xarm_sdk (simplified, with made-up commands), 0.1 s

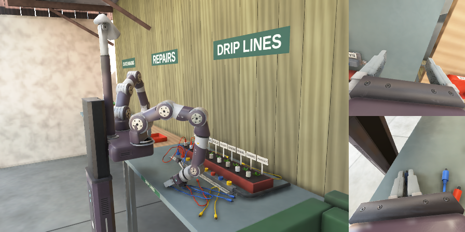R 183 -220 18, -41 74 -53, 88 48 -2, 11. L 323 433 155, 0 0 -100, 0 100 0, 94. Base. Camera -391 -1460 636, 45 88 -17, 89 -46 -4
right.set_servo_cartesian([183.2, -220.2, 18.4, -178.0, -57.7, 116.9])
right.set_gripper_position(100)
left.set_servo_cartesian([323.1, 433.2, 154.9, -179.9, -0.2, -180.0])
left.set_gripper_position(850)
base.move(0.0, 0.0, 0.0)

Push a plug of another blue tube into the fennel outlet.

right.set_servo_cartesian([181.5, -220.3, 16.0, -177.5, -57.3, 116.5])
right.set_gripper_position(2)
left.set_servo_cartesian([322.8, 432.7, 155.5, -180.0, -0.1, -180.0])
